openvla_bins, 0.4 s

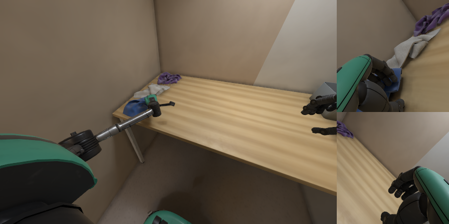R 399 23 308, 8 39 92, 3 -92 39, 36, tips 15 21 124, 21 72 125, 4 72 125, -13 73 121, -27 75 109. L -103 -56 792, -11 30 95, 27 93 -26, 34, tips 15 -22 124, 21 -71 125, 4 -71 125, -13 -72 122, -28 -74 109. Base. Head 26 35. Camera 507, -5 -75 -66

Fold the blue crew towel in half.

128 128 128 128 128 128 96 128 128 128 128 128 128 128 128 128 128 128 128 128 128 128 121 120 138 128 128 128 91 128 128 128 128 128 128 128 128 128 128 128 128 128 128 128 128 128 128 128 128
